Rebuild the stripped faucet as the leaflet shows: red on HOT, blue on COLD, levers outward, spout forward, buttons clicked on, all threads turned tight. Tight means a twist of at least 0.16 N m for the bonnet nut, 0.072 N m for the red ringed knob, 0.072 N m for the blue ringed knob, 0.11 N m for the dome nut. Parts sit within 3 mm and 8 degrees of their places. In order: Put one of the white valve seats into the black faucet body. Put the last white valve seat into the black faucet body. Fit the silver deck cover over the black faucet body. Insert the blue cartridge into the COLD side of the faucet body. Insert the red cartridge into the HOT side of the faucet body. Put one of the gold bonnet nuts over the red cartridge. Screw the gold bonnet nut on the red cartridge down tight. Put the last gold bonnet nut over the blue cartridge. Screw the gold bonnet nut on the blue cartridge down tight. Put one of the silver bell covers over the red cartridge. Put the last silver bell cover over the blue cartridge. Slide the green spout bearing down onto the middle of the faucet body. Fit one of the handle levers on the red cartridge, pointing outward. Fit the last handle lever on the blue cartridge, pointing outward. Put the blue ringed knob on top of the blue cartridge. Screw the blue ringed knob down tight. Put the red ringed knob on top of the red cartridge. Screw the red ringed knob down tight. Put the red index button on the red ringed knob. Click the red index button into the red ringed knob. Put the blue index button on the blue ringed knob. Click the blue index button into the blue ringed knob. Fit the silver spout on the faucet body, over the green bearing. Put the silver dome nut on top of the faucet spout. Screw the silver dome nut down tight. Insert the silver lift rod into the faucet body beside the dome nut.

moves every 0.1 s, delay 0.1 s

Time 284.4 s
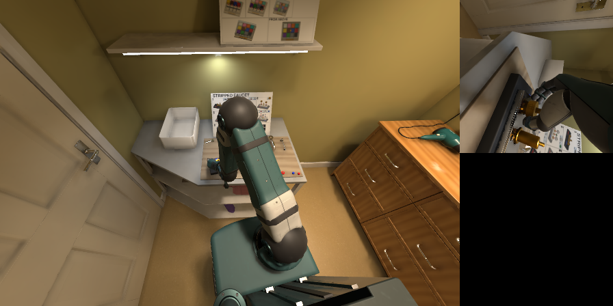C552 R484689378523569568405500532040t515520625i523574625m506574625e506562325 E488552

R500500500
Rt501506500i501496500m500496500
R501500500498501500500
R501500500497502501500t500506500i500495500m500496500
R501500501497502501500t500500499i500495500m500496500
R500500501497502501500i500495500m500496500
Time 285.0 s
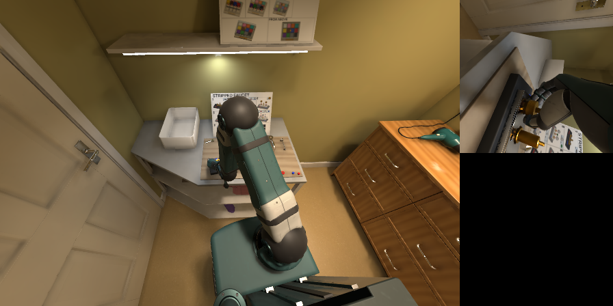C552 R484689378523571567406500533033t515523625i524571625m506571625e506562324 E488552

R500500501495503502500t500504499i500499500m500499500
R501500502491506504500t501511498i500498499m500498499
R501498505481517510500t502517497i500496499m500496498
R501497507471528517500t502517496i499493498m500493497
R502497508470537522500
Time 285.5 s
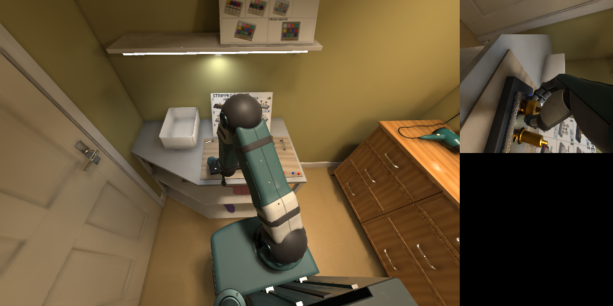C552 R484689379524582551411498545030t514525624i524569625m506570625e508558322 E488552

R502497507474541525500m500493498
R503498505479544527500t503512498i499494499m500495499
R505499504484545529500t503514497m500494499
R506500502490544531500t503513497m500495499
R507502500495543534500t503514496m500494498
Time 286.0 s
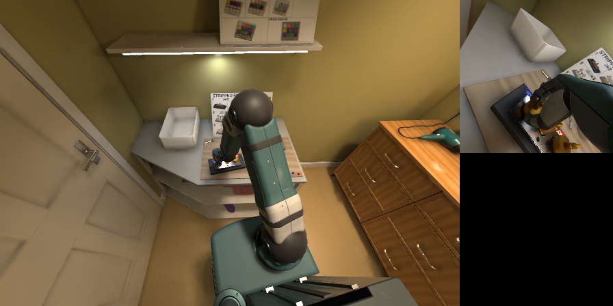C552 R484688379496600500465499594028t514526624i524568625m506569625e513556321 E488552

R506503498500541537500t503513497m500495498
R506503497504535537500t502511498i499495499m500496499
R505502498504522525500t503512497i499494498m500495499
Rt503514497i499493498m500494499
Rt502515496i499492498
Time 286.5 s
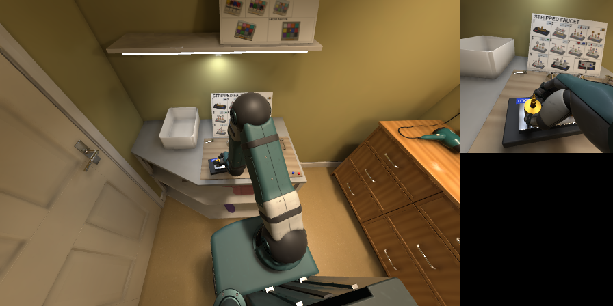C552 R485689379443580519531500595029t515525624i524569625m506569624e514562328 E488552

R500500500500500500500
Rt502513497i499494498m500496499
Rt502511498i499495499m500497500
hold
Rm500497499
R499500500500498497500t501508498i499496499m500497499
R496499502497485482500t500503500i500498500m500499500
R494498504495470467500t500499500i500501500m500501500
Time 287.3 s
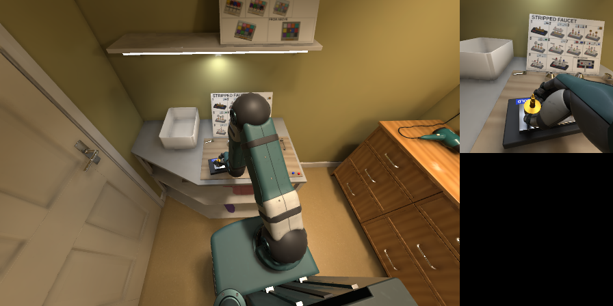C552 R485689379450586513522498597030t516525625i524570625m506569625e514560326 E488552

R493497503499460461500t499497500i500503500m500503500
R493498501504455463500t499495500i500505500m500505500
R494498499509453466500m500504500
R495499497514453468500m500502500
R496501495521454471500
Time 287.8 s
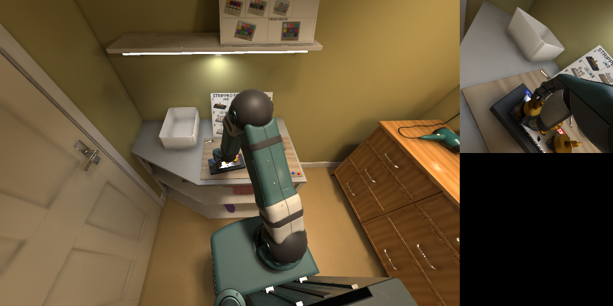C552 R484689379505600505452498588040t515520625i524574626m506574625e513556321 E488552

R496503493527456474500
R498504493534459476500
R499505493536466479500
R500503494525480487500
R500502497510493495500
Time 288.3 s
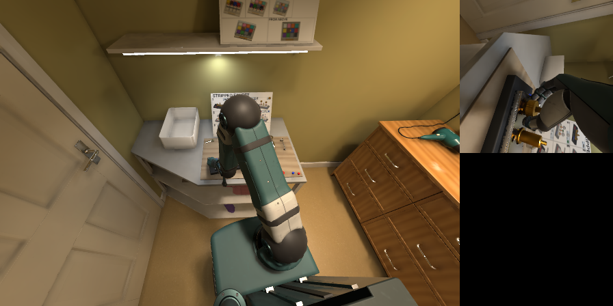C552 R484689378523571567406499533040t515519625i524574625m506574625e506562324 E488552

hold
hold
R501501500498501500500t500507500i500495500m500496501
R501501501497502500500
R501501501497502501500t500507500i500494500m500495500
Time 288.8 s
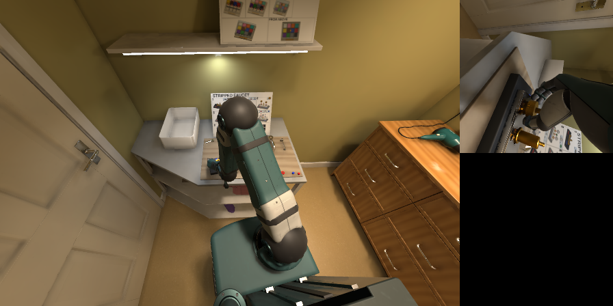C552 R484689378523570567405500533034t515523625i523572626m506571626e506562325 E488552

R501501501496502501500t500501500i500494500m500494500
R500500501495503501500i501494500m500494500
R501500502491506504500i501496499m500500499
R502499505480517511500t501511498m500498498
R502498506470529517500t502517496i499496498m500495497
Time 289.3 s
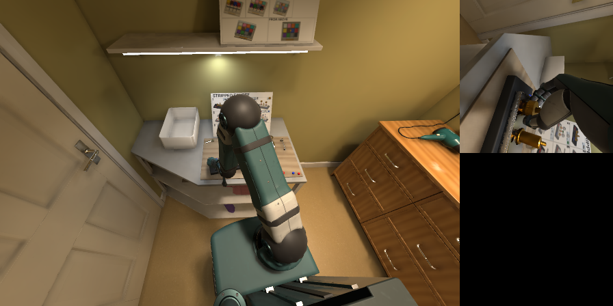C552 R484689379524582552410498544031t514523625i524568625m506569625e508558322 E488552

R503497507469537522500t502521494i499493498m500492497
R503497507473542525500t502513497i499495499m500493498
R504498505479544527500i499494499
R505499504485544528500t502513497
R506501502490544531500t502512498
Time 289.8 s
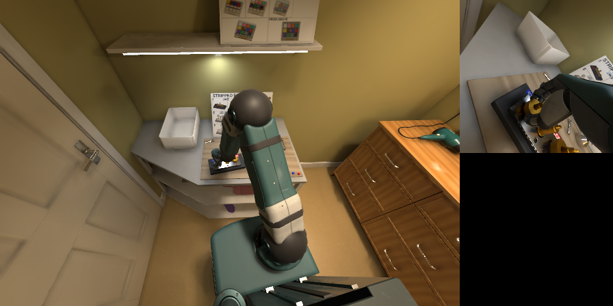C552 R484689379501600502458499591029t515525624i524568625m506569625e513555321 E488552

R507502500495544534500t502513497
R507503498500541537500t502515496i499493498m500492498
R507503497504535537500t502517496m500491498
R505502497504521525500i499492498
R502501499502508510500
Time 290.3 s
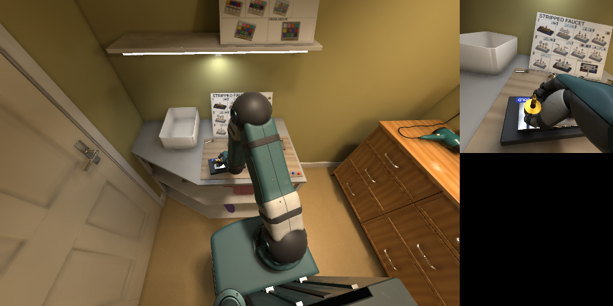C552 R485689379444581518530499596029t515525625i524568625m507569625e514561327 E488552

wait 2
Rt502514497i499494499m499494499
Rt501505499i500498499m500498499
Rt500499500i500501500m500501500
Rt500497500i500503500m500503500
Rt500495500i500505500m500505500
Rt500495500i499506500m500507500
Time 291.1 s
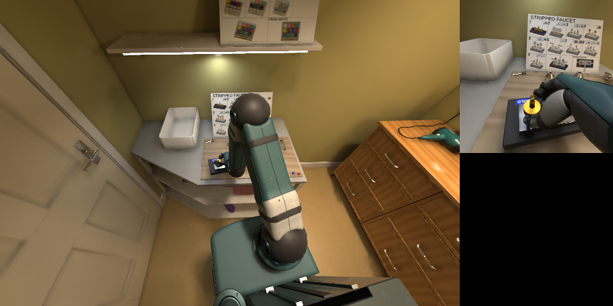C552 R485689379443580519531499595033t515523625i525570626m507570625e514562328 E488552

Ri499503500
Rt500499500m500505501
hold
hold
Rm499501500
hold
Rm499500500
hold
Rm500499500
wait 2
R497499502497485482500m500499500
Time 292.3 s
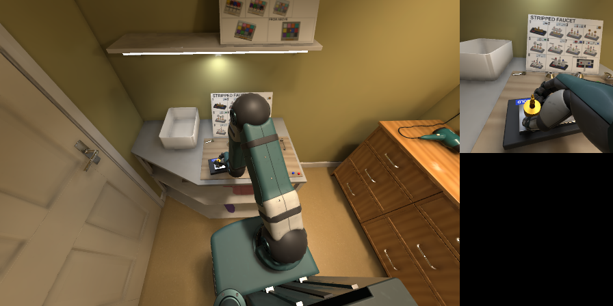C552 R485689379443580519530499595042t515519625i524574626m506577625e514562328 E488552

R494498503495469465500m500498500
R492497503498459460500
R493497501503456463500m500498500
R494498499510454466500m500499500
R494500497515453469500
